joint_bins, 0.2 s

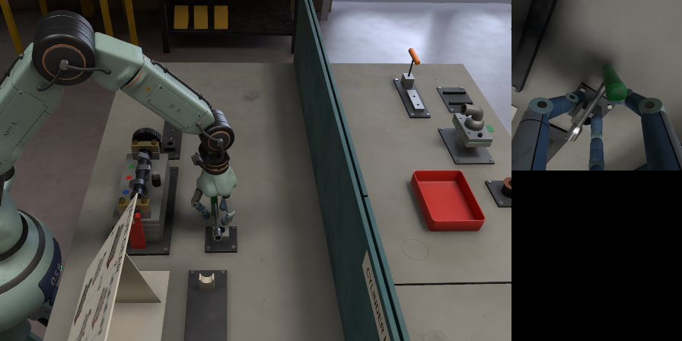R joints -11 28 103 -6 42 11, 476 81 54, 1 -5 -100, 100 8 0, 38, tips 0 -27 147, 24 13 147, -23 13 147. Torso joints 285. Base. Camera 497 -758 977, 6 73 -68, 100 -6 3

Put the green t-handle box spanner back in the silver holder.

128 128 128 128 128 128 52 128 133 128 124 126 128 132 126 128 128 128 128 128
